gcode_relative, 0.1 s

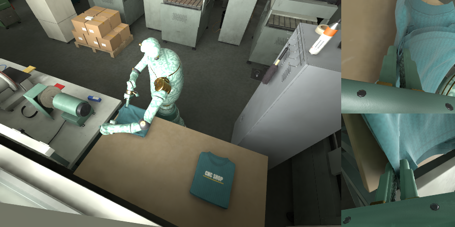R 400 81 63, 36 50 -79, 31 73 61, 7. L 503 296 63, -20 -59 -78, -41 -68 61, 7. Base. Camera 219 1113 1283, -14 -57 -81, -98 21 2

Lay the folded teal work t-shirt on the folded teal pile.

T1 G91 G1 X-0.3 Y0.1 Z0.3 A0.0 B-0.2 C0.2 S7.6
T2 G91 G1 X-0.3 Y0.1 Z0.7 A-0.2 B-0.2 C0.0 S7.5
